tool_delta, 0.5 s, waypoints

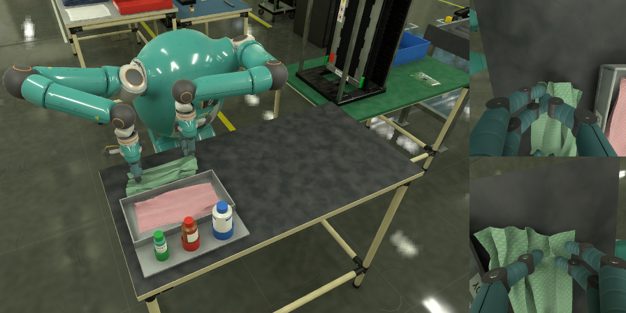R -311 781 802, 0 100 1, -35 -1 94, 22, tips 0 -15 145, 12 31 146, -12 17 147. L -144 741 875, -1 100 2, 39 2 -92, 0, tips 0 -3 143, 12 -10 144, -12 -1 146. Base. Camera 798, 1 66 76, 100 -1 0

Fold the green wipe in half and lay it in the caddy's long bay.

R500492502498500500493t500508500i500500500m500501500 L500500500500500500501t500490494i500504499m500512495 B500500500
